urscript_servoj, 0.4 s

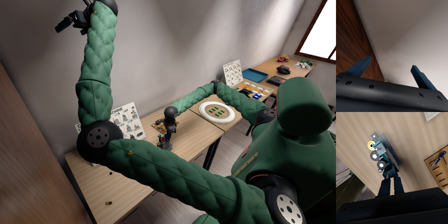R joints 79 51 -89 125 -101 88 -156, 616 -173 127, 0 0 -100, 77 -64 0, 11. L joints 109 18 -67 71 42 -90 37, 1008 76 788, 87 18 -47, 7 -97 -24, 110. Torso joints 747. Base. Camera 297 570 950, 33 -73 -60, -89 -46 6
servoj([1.3731, 0.8944, -1.5456, 2.1859, -1.7603, 1.5339, -2.7206]) # right
rq_move(231) # right
servoj([1.8967, 0.3189, -1.1640, 1.2336, 0.7369, -1.5648, 0.6458]) # left
rq_move(0) # left
set_torso([0.747])
set_base([0.000, 0.000, 0.0000])

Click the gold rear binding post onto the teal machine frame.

servoj([1.3618, 0.8931, -1.5518, 2.1795, -1.7742, 1.5250, -2.7239]) # right
rq_move(255) # right
servoj([1.8965, 0.3186, -1.1641, 1.2325, 0.7369, -1.5640, 0.6454]) # left
